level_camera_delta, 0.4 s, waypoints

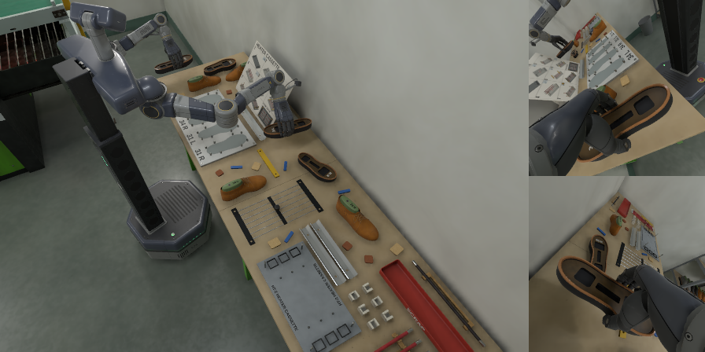R 76 1143 1172, 0 100 0, 34 0 -94, 62, tips 15 8 125, 21 84 125, 4 86 125, -12 87 121, -27 88 109. L -561 1182 1760, 0 100 1, -51 0 86, 60, tips 15 -9 125, 21 -82 126, 4 -84 125, -13 -86 122, -27 -87 109. Base. Camera 2129, -2 79 61, 100 2 0

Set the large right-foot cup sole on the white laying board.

R501499499500500500485t501514499i500491499m500496500r500498500l500502500 L501499499500500500485t501484499i500509500m500505500r500502500l500499500 B501516468
